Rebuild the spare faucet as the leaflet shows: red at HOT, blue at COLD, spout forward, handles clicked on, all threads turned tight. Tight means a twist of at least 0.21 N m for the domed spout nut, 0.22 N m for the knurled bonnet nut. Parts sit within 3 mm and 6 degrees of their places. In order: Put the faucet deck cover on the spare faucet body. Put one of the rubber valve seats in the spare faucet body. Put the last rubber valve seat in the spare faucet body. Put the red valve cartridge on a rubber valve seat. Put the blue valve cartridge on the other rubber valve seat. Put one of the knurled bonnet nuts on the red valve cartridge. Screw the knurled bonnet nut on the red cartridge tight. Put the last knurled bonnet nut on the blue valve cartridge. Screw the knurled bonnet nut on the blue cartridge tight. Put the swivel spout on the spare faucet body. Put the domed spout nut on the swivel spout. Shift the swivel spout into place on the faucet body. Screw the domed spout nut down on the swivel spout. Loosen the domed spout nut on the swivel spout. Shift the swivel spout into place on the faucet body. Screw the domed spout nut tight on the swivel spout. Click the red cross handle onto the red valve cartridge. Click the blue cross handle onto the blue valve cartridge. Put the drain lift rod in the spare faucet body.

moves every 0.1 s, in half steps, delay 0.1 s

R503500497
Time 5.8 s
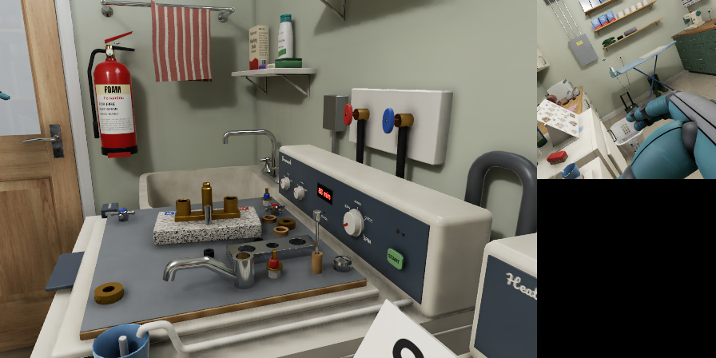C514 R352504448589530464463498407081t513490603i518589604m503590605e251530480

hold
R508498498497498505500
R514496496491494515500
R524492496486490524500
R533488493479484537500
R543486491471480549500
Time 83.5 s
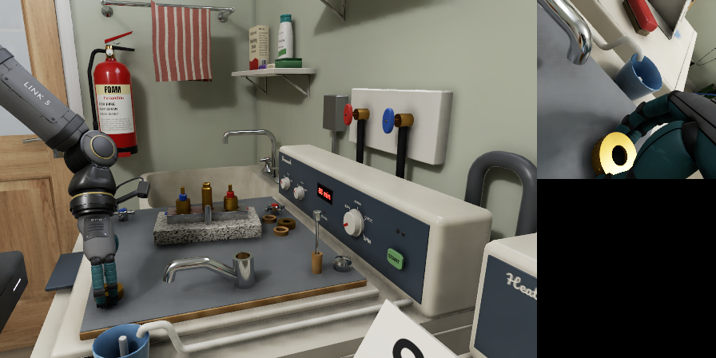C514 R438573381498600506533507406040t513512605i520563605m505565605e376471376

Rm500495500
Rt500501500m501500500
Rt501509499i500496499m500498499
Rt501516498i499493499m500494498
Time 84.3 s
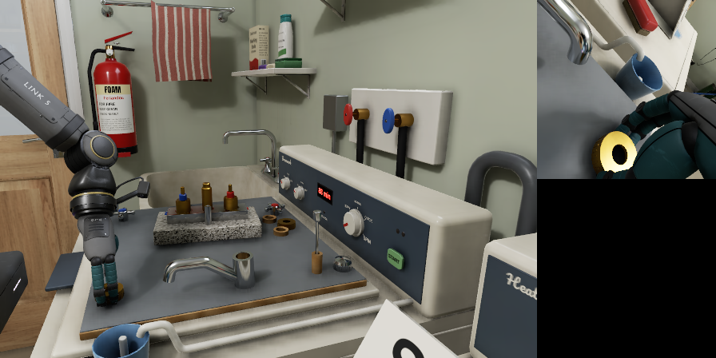C514 R438573381498600507533507406034t513515604i520562605m505562605e376471376

R515458523500484500500
R527450542500472500500
R541446564500462500500
R551446581500454500500
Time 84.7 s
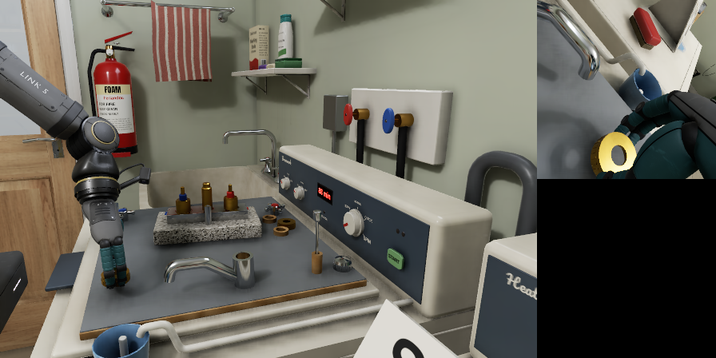C514 R440567386497600506541507409034t513514604i521561605m506561605e374471375

R557448589500452500500
R559450594500448500500
R560452597500448500500
R562454599500448500500
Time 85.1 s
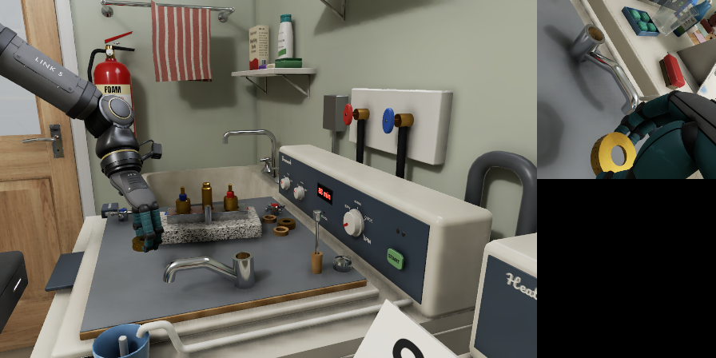C514 R449559400495600505564507423034t513514604i521561605m506561605e375471377

R562456599500448500500
R562458599501448498500
R562460599501448498500
R563462602503448499500
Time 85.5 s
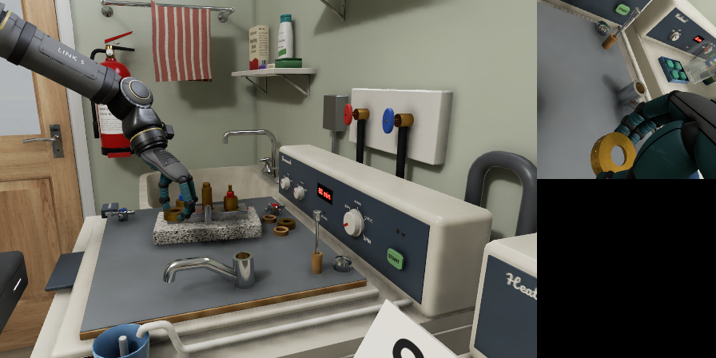C514 R458552416494600503583507444034t513514604i521561605m506561605e379473382

R564464600503448499500
R563466602502448501500
R565468601501448498500
R564472600501448498500
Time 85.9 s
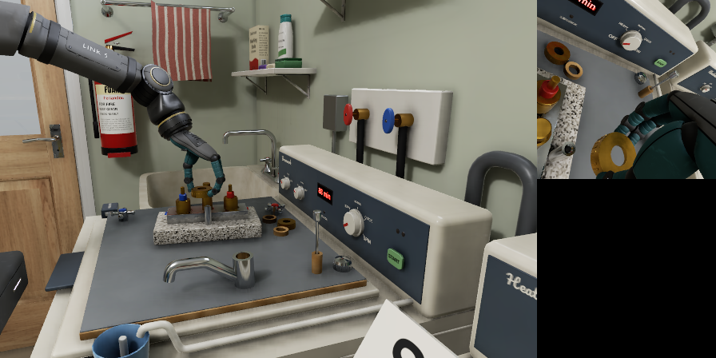C514 R467546432493600502595507470034t513514604i521561605m506561605e385476388

R559484594501450498500
R553500581503456499500
R537520556503470499500
R522536532
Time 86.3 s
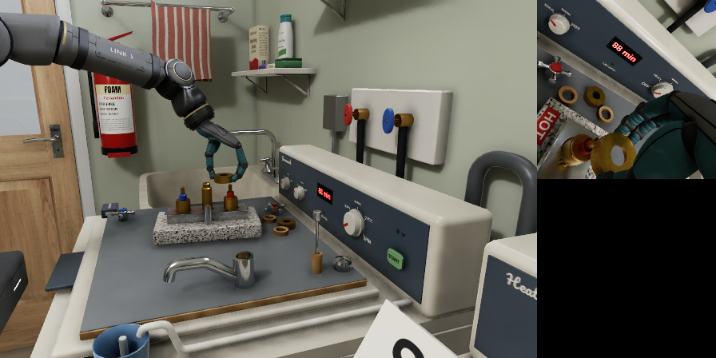C514 R476544447493600500600507496034t513514604i521561605m506561605e394481394

R509532512
hold
hold
hold
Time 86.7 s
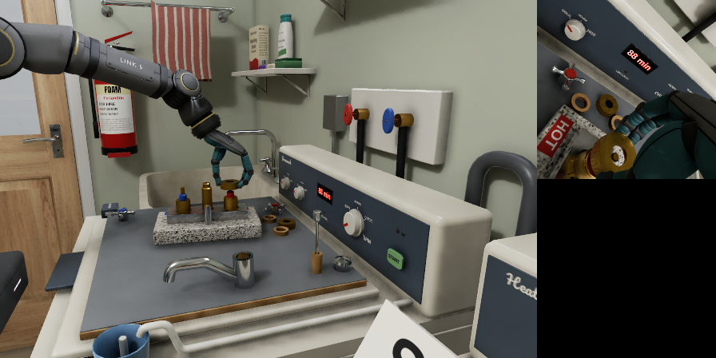C514 R478549449494600500600506500034t513514604i521561605m506561605e397484396

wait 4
R501498496
hold
hold
hold
R501500496499500502500
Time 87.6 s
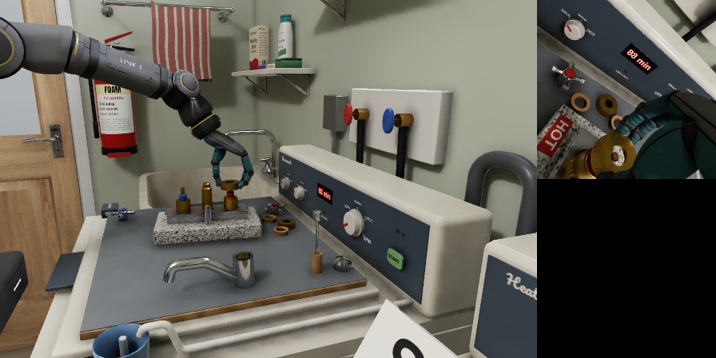C514 R478549449494600500600506500034t513514604i521561605m506561605e397484396

R501502496
R501508496
R501514498
R501518498
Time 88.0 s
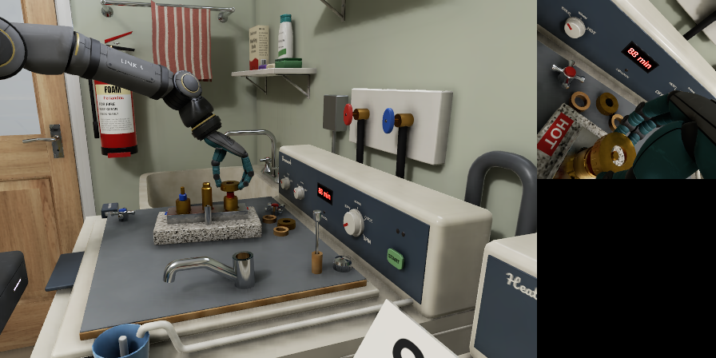C514 R478550449493600500600507500034t513514604i521561605m506561605e397484396

R501520498
R501520498
R501518498502500501500
R501514498
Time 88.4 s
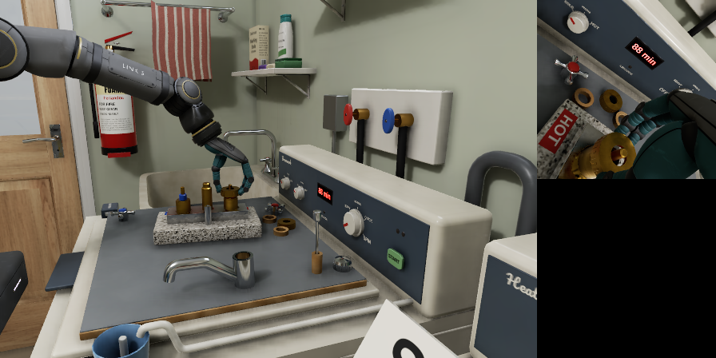C514 R478553449493600500600507500034t513514604i521561605m506561605e397485396

R501512498
R501510498
R501508498
R501506498
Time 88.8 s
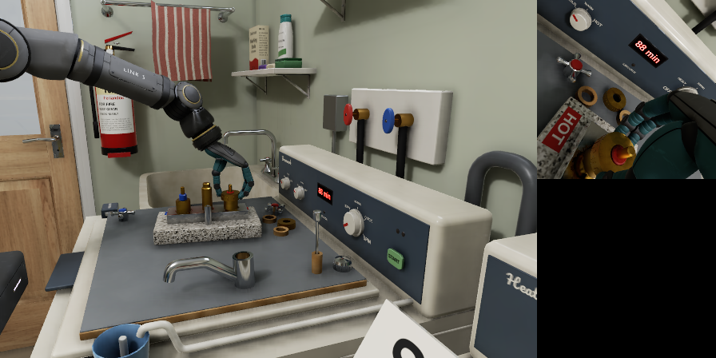C514 R478555449493600500600507500034t513514604i521561605m506561605e398485397

hold
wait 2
R501502498500520500500
R501502496500542500500
R501500496500568500500
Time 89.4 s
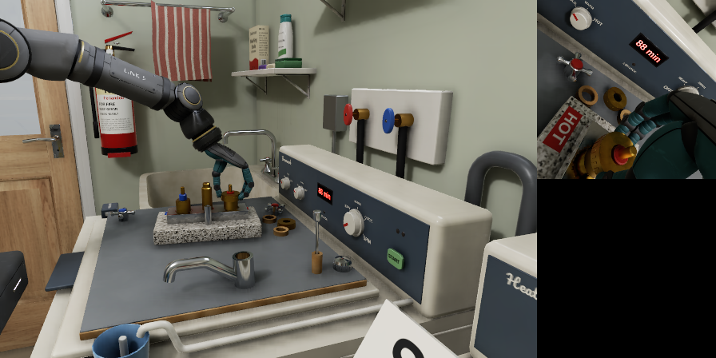C514 R478555449493600501600507498034t513514604i521561605m506561605e398486397

R499500496500586500500
R499500496500598500500
R499500496498604499500
R499500496498606499500
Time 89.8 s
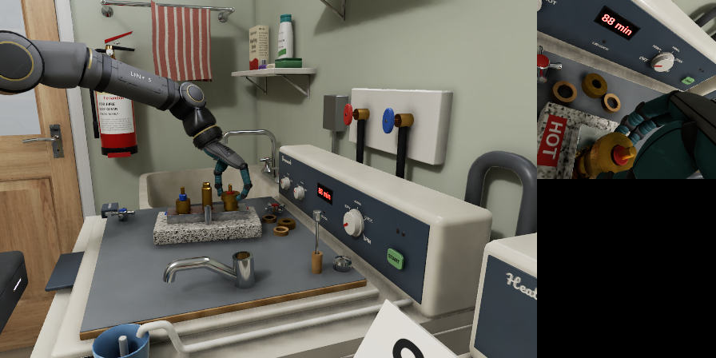C514 R478555449493600504591508459034t513514604i521560605m506560605e399491404

R499500497498602499500
R499500497498574499500
R499500497500544500500t503521496m499492498
hold
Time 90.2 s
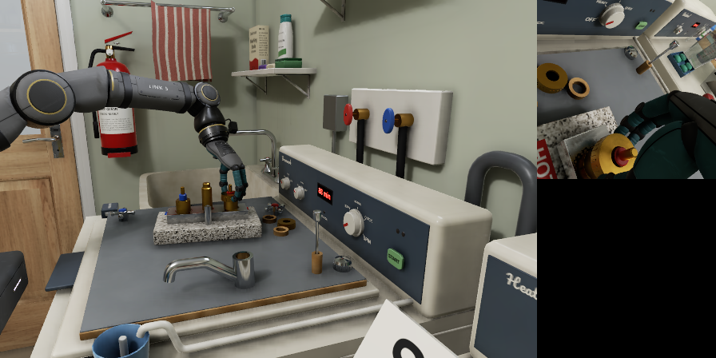C514 R478555449496600506557507418034t511514604i521560605m506560605e405505412

R499500497
hold
hold
R498500499500498500500t502515497i499493499m500493498
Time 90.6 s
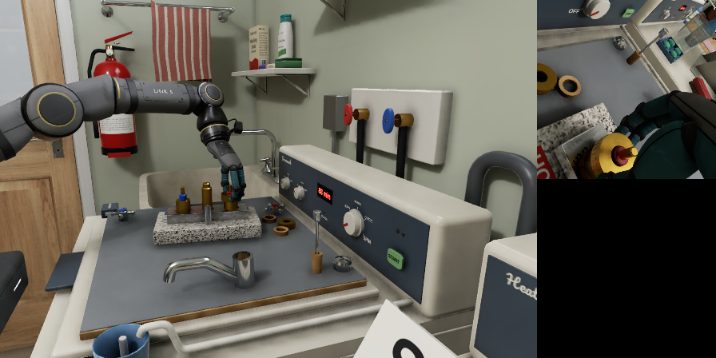C514 R478555449496600507550508414034t512514604i521560605m505560605e406509413

R498500499500494500500t500505500i499498500m500498500
R498500499500486500500t500499500i500501500m500501500
R500500500501474503500t499499500m500501500
R502500501503440503500t499498500i500501500m500502500
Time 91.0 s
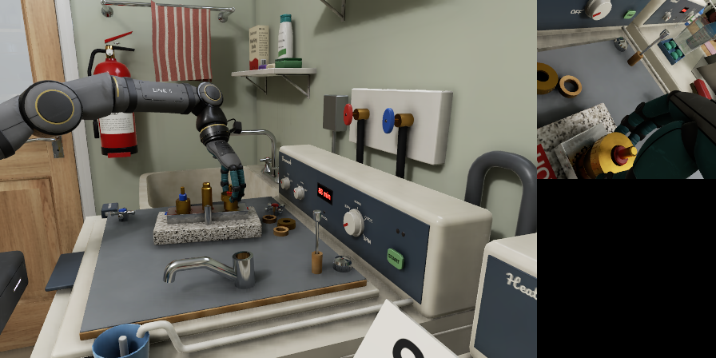C514 R478555449496600507553508415036t513513605i520562605m505561606e406507413

R503500499506404507500t499498500i500502500m500502500
R503500499505376508500t500495500i500506500m500506500
R501500498505364508500t500497500m500506500
R500498500502360505500t500499500m500504500
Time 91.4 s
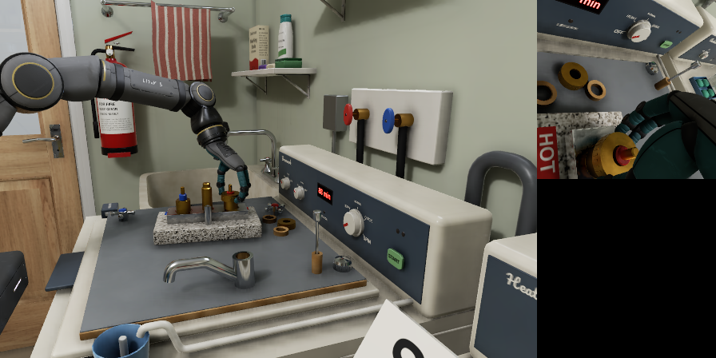C514 R478556449490599506582512445042t512510605i521565605m505565606e401495407

R500498500503358503500
R500496500502356501500i499501500
R502496501503356499500t500501500
R500496500503356499500
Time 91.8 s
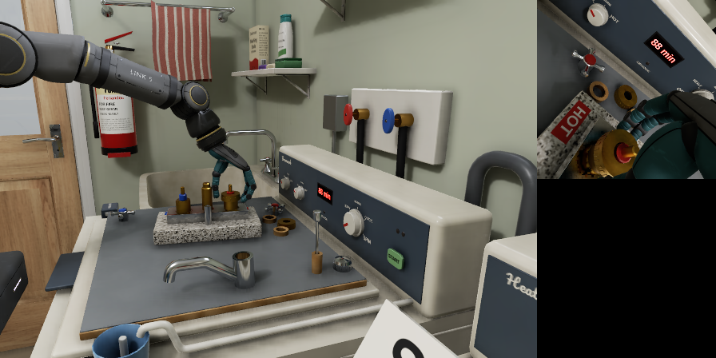C514 R478556449485599497597515518046t513510605i520568605m505569606e401486395

R502496501503358499500
R503496499504358499500
R503496499504358499500
R503496499504356501500
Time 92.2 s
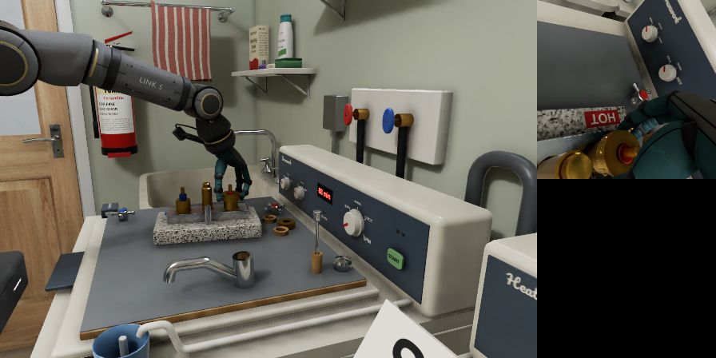C514 R477556449492599486557516581046t512510605i520569605m505569606e409489384

R501496496504364501500
R502498494504400501500
R500500494504442501500
hold
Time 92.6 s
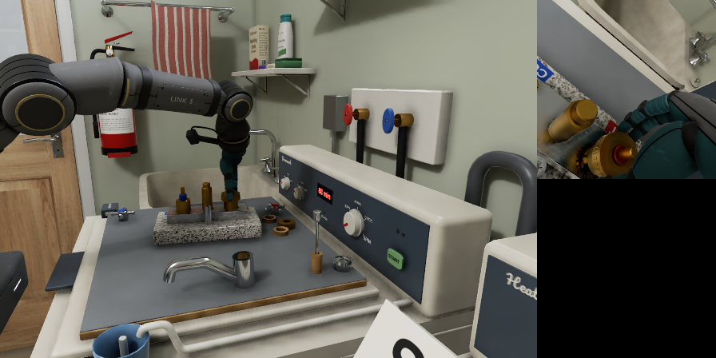C514 R478556450502599485489515598046t512510605i520569605m505569606e420502384

hold
hold
R501500498
hold
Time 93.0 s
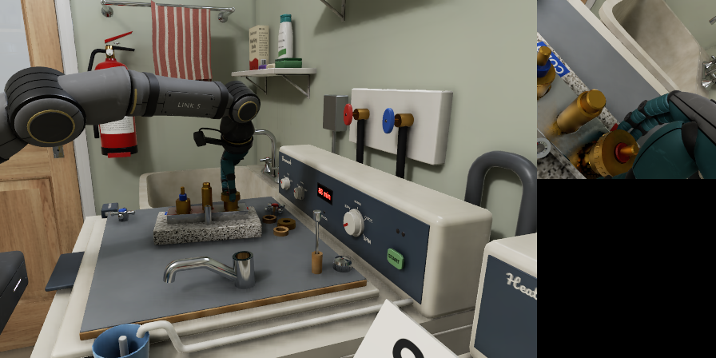C514 R478556449504599486478514597046t512510605i520569605m505569606e422505385

Rt500503500i500497500m501497500
R501498498500502500500t500505500i500495500m501495500
R502498501500504500500m500495500
R502498501500506500500t500505500i500495500m500494500
R501498498500508500500t500505500i501500500m500500499
